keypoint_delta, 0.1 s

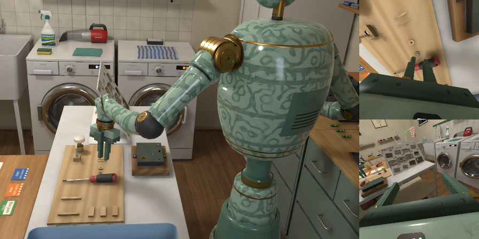R 376 714 1834, -93 14 35, 35 1 94, 110. L -243 822 1422, -5 100 -7, 87 1 -49, 20. Base. Camera 910, 3 41 91, 100 -6 0

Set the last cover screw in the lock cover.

L484523482512500519508501511
